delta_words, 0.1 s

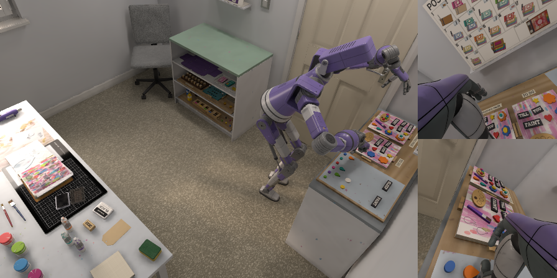R 919 1372 1221, 0 100 0, 91 0 42, 15, tips 17 25 107, 17 68 108, 6 44 74, -10 40 66. L 1085 1041 1419, 0 100 0, -84 0 54, 96, tips 15 12 123, 21 -106 124, 4 -106 125, -13 -107 122. Base. Camera 1440, 1 72 70, 100 -1 0

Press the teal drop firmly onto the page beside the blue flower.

R left 44 down 1 near 38 tipaway 0 close 1t500500500i499500499m500500500 L right 0 tipaway 0 B500500500
